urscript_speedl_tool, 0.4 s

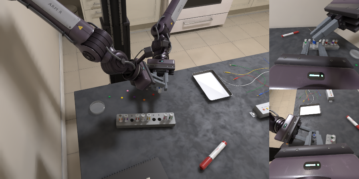R 89 512 486, 74 64 21, 27 0 -96, 12. L 93 546 495, -8 21 -98, -100 0 8, 30. Camera 642, -1 75 66, 100 1 0

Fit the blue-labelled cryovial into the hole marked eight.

speedl(in_tool([-0.048, 0.076, -0.099, -0.15, 0.00, 0.14]), a=5) # right
rq_move(239) # right
speedl(in_tool([-0.001, 0.000, -0.092, 0.00, 0.00, 0.00]), a=5) # left
rq_move(185) # left
